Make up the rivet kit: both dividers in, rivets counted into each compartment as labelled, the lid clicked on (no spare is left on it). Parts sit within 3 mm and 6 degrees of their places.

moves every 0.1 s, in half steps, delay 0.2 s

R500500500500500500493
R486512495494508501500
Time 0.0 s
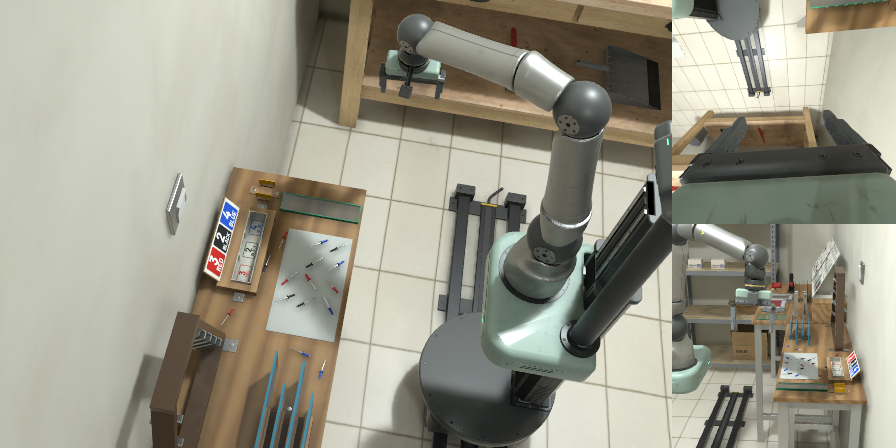C559 R554844544509597520401506514110e617771475

R463530487486522503488
R440548479481534508500
R423558473475544510488
R413564472471550515500
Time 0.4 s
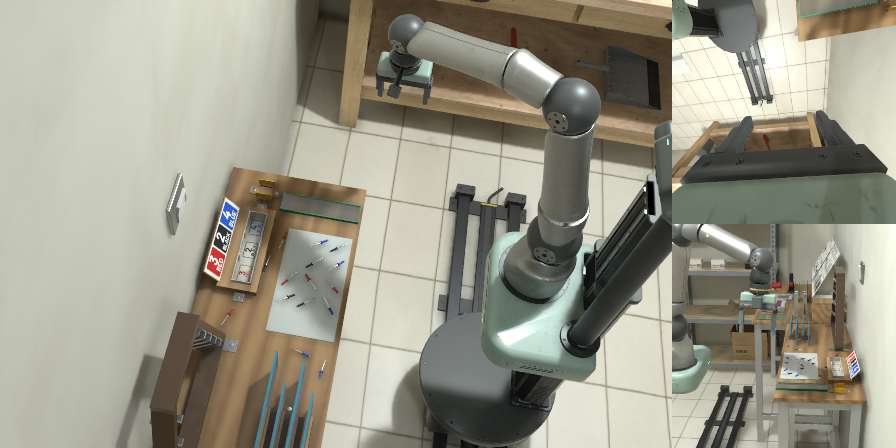C559 R548849542509599513403506525091e613772477

R409568472471552517489
R411566472474552520500
R407566474476552524488
R405566477478552526500
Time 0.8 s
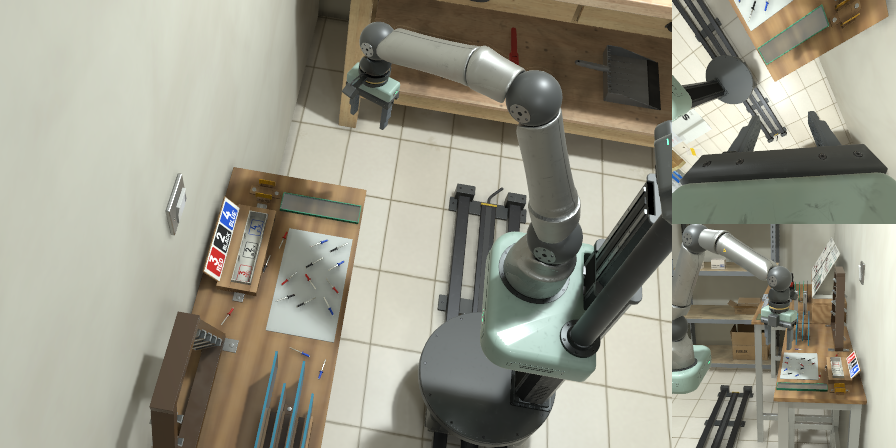C559 R530863535499599490419505558068e599777486

R404566479482552528488
R404564479485552530500
R406562481487552531488
R404562483491554533500
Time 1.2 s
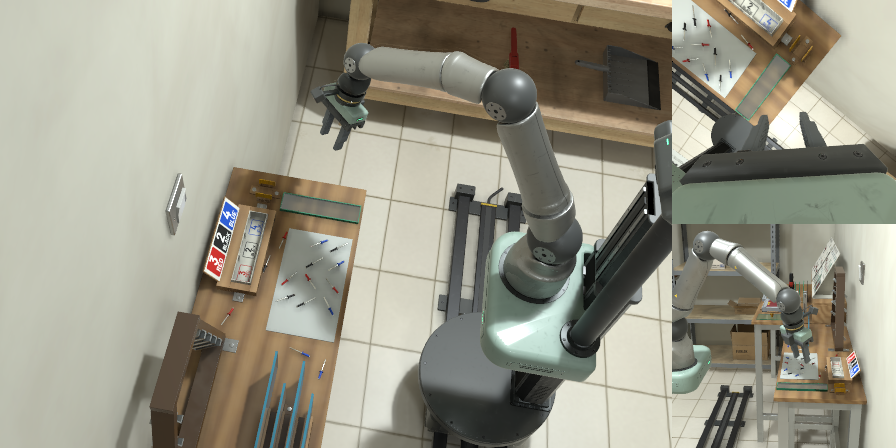C559 R508878530474594480447503585044e590783492

R404564485493554535489
R412560486497550532500
R421556491501546530500
R431552492502540526495
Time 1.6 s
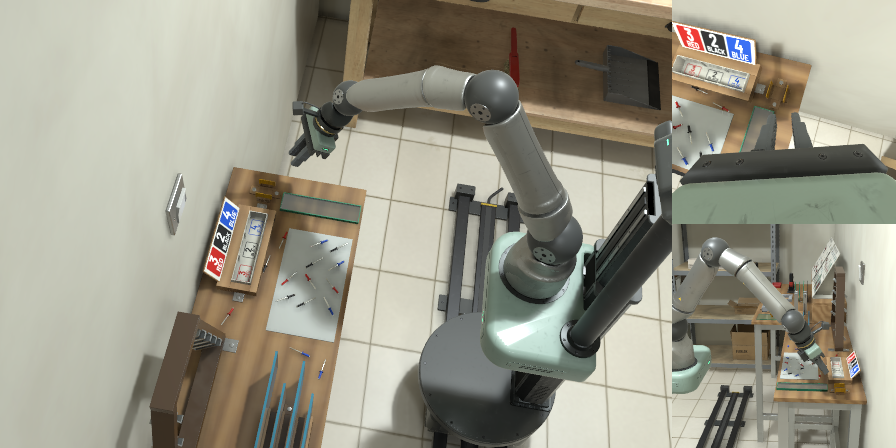C559 R487892526445583490484502599021e583788495

R455544496503530516500
R474532498503518510500
R480520498503514510500e529568614
R486508503e521548572
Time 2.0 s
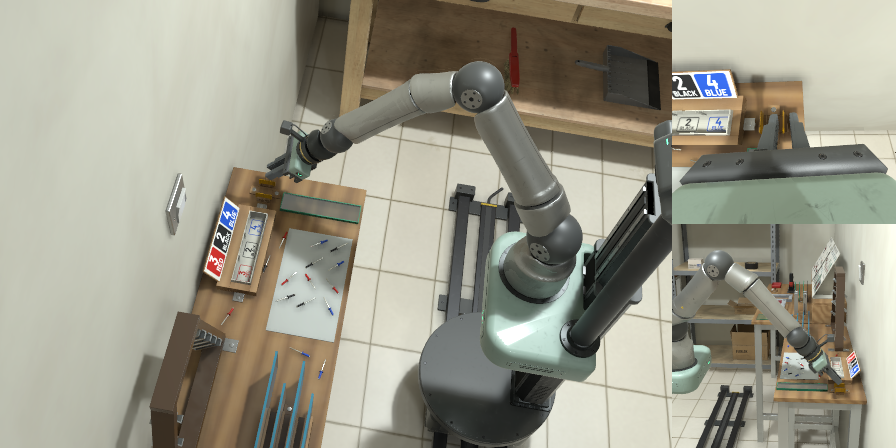C559 R475903524433574507510500599016e580797508

R492500501500502504500e508518525
hold
hold
R502516500
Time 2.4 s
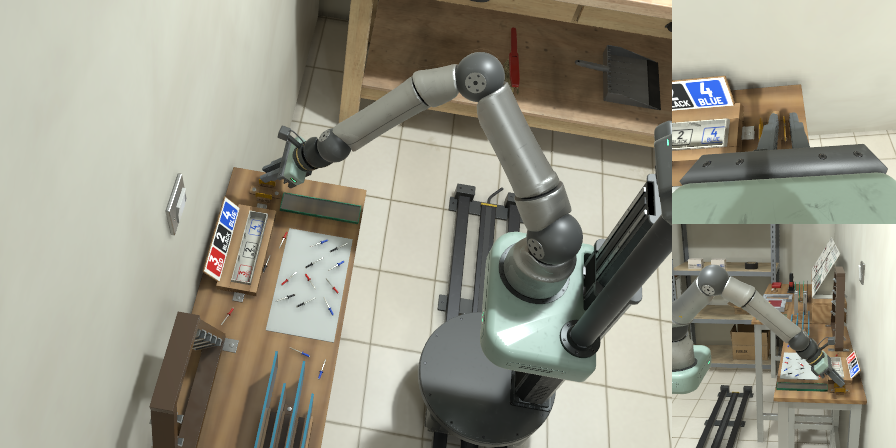C559 R472905524431571511515500599016e583807523

R502532498
R502530498
R500516498
hold
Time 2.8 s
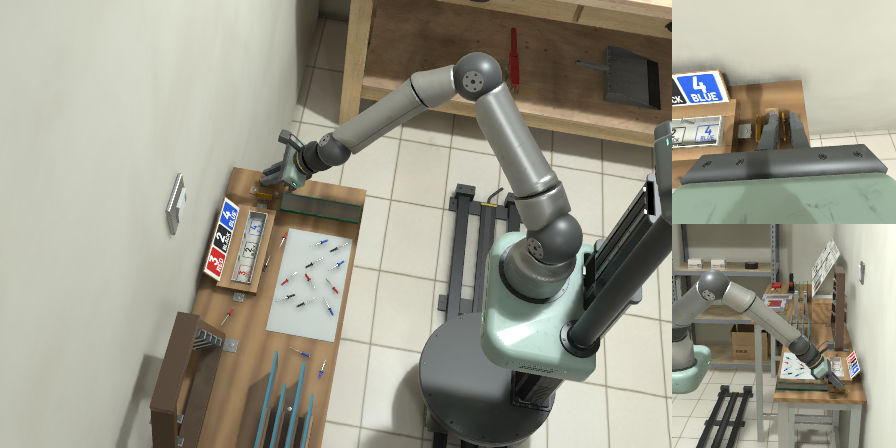C559 R472909524431571511515500599016e583810526

R500502500
R500500500500500500484
R500500500
hold
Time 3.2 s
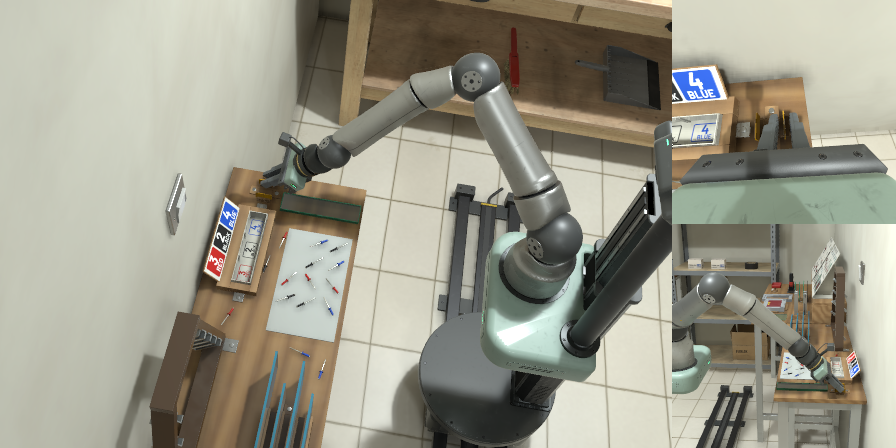C559 R472911524430571511515500599016e583812528

hold
hold
hold
R500478500
R499456494
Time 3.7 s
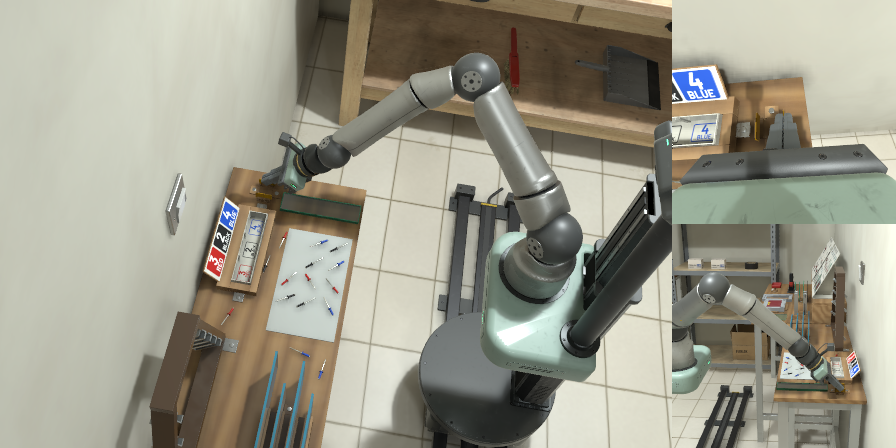C559 R472911524430571511515500599001e583812528

R495454468e501460462
R490466435e491474467
R486482409e481486468
R482490391e471496467
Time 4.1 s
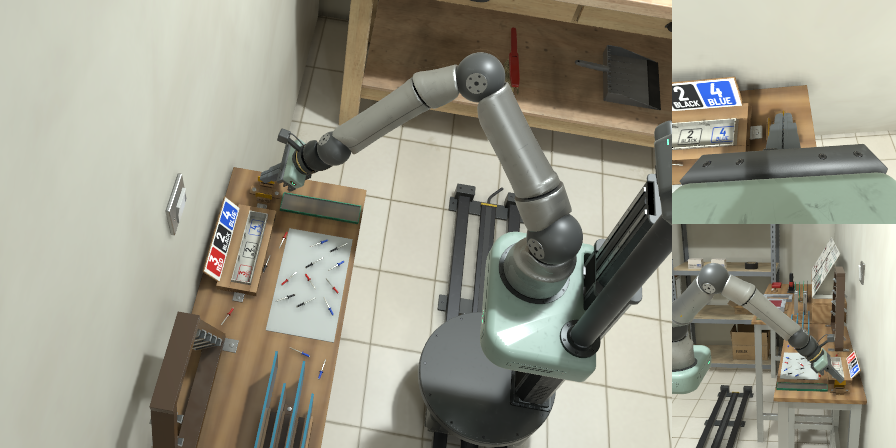C559 R472903520430571511515500599001e583806522

R482500387e465504467
R484506393e461508467
R486512413e464514475
R491516441e471516487
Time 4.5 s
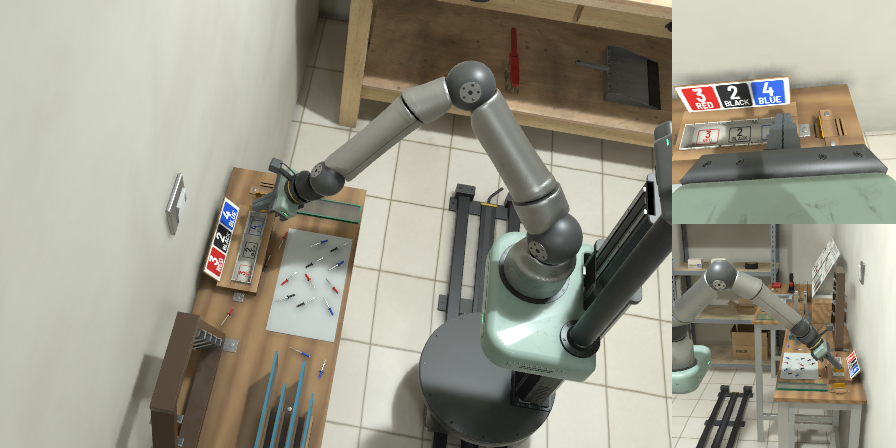C559 R468901496431571511515500599001e577804515

R495512470
R499504490
hold
hold
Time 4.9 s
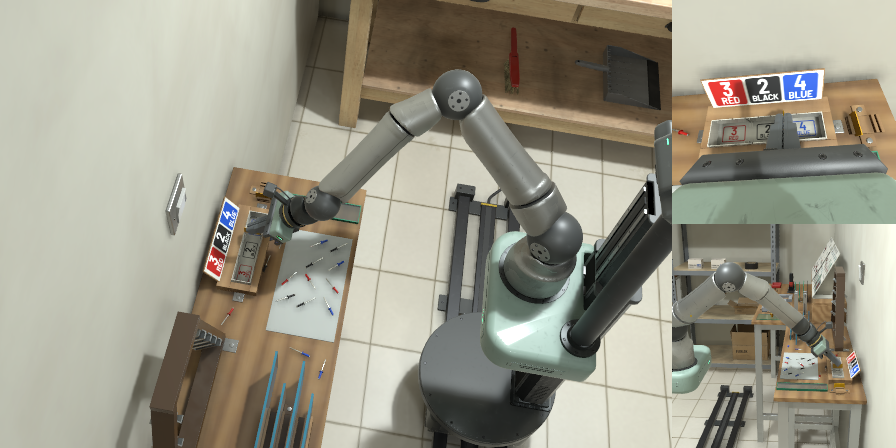C559 R466904485431571511515500599001e571807511

hold
R500504500
R500506502
R500510502
R500510500
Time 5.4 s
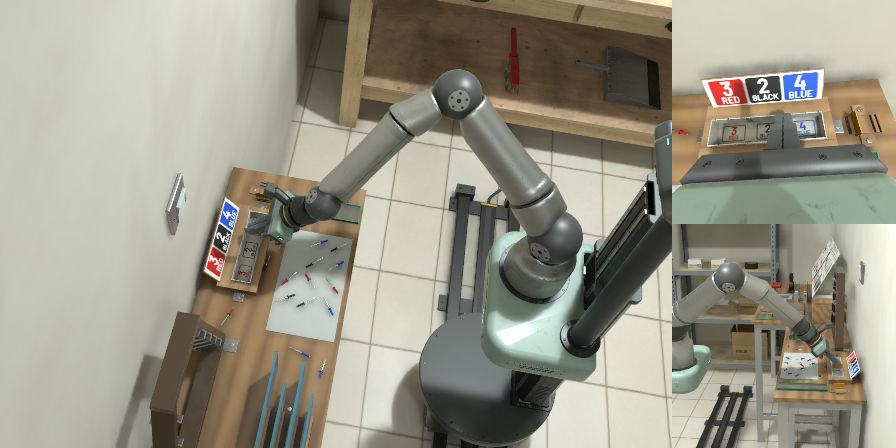C559 R466904485430571511515500599001e571807511

R500510500
R500510500
R500510500
R500510500
